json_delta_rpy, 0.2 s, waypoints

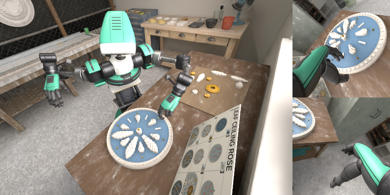R 284 -413 1021, -2 2 -100, 93 -36 -2, 96, tips 15 -12 123, 21 106 124, 4 107 126, -12 107 121, -28 104 102. L 604 68 893, 0 0 -100, -16 99 0, 52, tips 15 -13 125, 24 -80 126, 6 -80 125, -10 -40 66, -22 -39 59. Base. Camera 1013 -208 1486, -68 28 -68, 46 88 -10

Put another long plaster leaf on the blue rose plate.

{"right": {"position": {"x": 0.1, "y": -1.0, "z": -0.2}, "rotation": {"roll": 0.0, "pitch": 0.3, "yaw": 0.1}, "thumb": {"thumb_x": -0.1, "thumb_y": 0.2, "thumb_z": 0.1}, "index": {"index_x": 0.0, "index_y": -0.3, "index_z": 0.1}, "middle": {"middle_x": 0.0, "middle_y": -0.2, "middle_z": 0.0}, "ring": {"ring_x": 0.1, "ring_y": 0.8, "ring_z": 0.0}, "little": {"little_x": 0.0, "little_y": -0.6, "little_z": 0.4}}, "left": {"position": {"x": 0.0, "y": -1.0, "z": 0.3}, "rotation": {"roll": 0.1, "pitch": 0.1, "yaw": -0.5}, "thumb": {"thumb_x": 0.1, "thumb_y": 0.1, "thumb_z": 0.0}, "index": {"index_x": 0.0, "index_y": 0.2, "index_z": 0.0}, "middle": {"middle_x": 0.0, "middle_y": 0.5, "middle_z": 0.0}, "ring": {"ring_x": -0.1, "ring_y": 0.0, "ring_z": -0.1}, "little": {"little_x": 0.3, "little_y": 0.1, "little_z": 0.0}}, "base": {"forward": -40.9, "left": 56.8, "turn_left": -0.1}}
